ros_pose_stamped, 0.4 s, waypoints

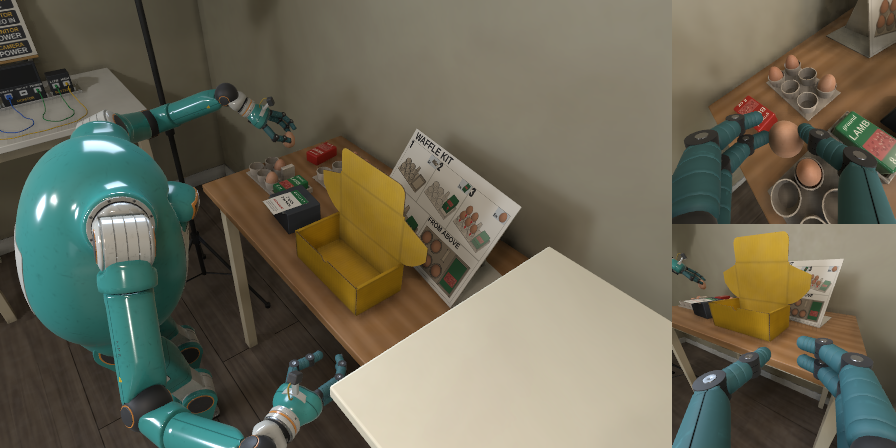R 306 -532 111, 81 57 -12, 58 -81 9, 28, tips 0 -23 145, 12 22 147, -12 22 147. L 568 305 144, 72 -30 -62, -53 -82 -21, 33, tips 0 23 145, 12 -31 147, -12 -22 146. Base. Camera 67 -1056 916, 35 70 -62, 89 -45 0
right_pose: {position: {x: 0.3060, y: -0.5325, z: 0.1111}, orientation: {x: -0.702, y: -0.259, z: -0.640, w: 0.172}}
right_gripper: {position: 0.0281}
right_thumb: {thumb_x: 0.0000, thumb_y: -0.0231, thumb_z: 0.1454}
right_index: {index_x: 0.0115, index_y: 0.0221, index_z: 0.1468}
right_middle: {middle_x: -0.0115, middle_y: 0.0221, middle_z: 0.1468}
left_pose: {position: {x: 0.5677, y: 0.3054, z: 0.1444}, orientation: {x: 0.851, y: -0.296, z: 0.433, w: 0.026}}
left_gripper: {position: 0.0328}
left_thumb: {thumb_x: 0.0000, thumb_y: 0.0234, thumb_z: 0.1448}
left_index: {index_x: 0.0115, index_y: -0.0312, index_z: 0.1468}
left_middle: {middle_x: -0.0115, middle_y: -0.0218, middle_z: 0.1462}
base: {forward: 0.0000, left: 0.0000, turn_left: 0.000}

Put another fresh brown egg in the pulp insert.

right_pose: {position: {x: 0.3063, y: -0.5323, z: 0.1112}, orientation: {x: -0.703, y: -0.259, z: -0.640, w: 0.172}}
right_gripper: {position: 0.0282}
right_thumb: {thumb_x: 0.0000, thumb_y: -0.0234, thumb_z: 0.1455}
right_index: {index_x: 0.0115, index_y: 0.0220, index_z: 0.1470}
right_middle: {middle_x: -0.0115, middle_y: 0.0220, middle_z: 0.1470}
left_pose: {position: {x: 0.5182, y: 0.3530, z: 0.1123}, orientation: {x: 0.845, y: -0.314, z: 0.431, w: 0.037}}
left_gripper: {position: 0.0188}
left_thumb: {thumb_x: 0.0000, thumb_y: 0.0151, thumb_z: 0.1421}
left_index: {index_x: 0.0115, index_y: -0.0314, index_z: 0.1468}
left_middle: {middle_x: -0.0115, middle_y: -0.0089, middle_z: 0.1418}
